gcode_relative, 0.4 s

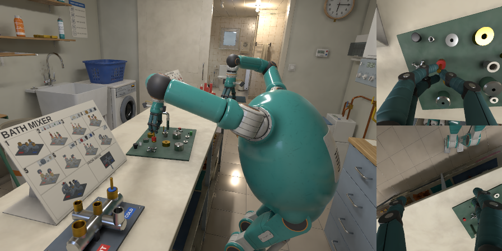R 345 -239 201, 0 -1 -100, 4 100 -1, 126, tips 0 -75 146, 12 74 147, -12 74 147. L 555 167 92, 4 13 -99, 20 -97 -12, 0, tips 0 8 145, 12 -9 147, -12 -5 145. Base. Camera -169 1000 501, 51 -80 -33, -84 -55 5

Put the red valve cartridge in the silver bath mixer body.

T2 G91 G1 X-0.1 Y-0.1 Z15.8
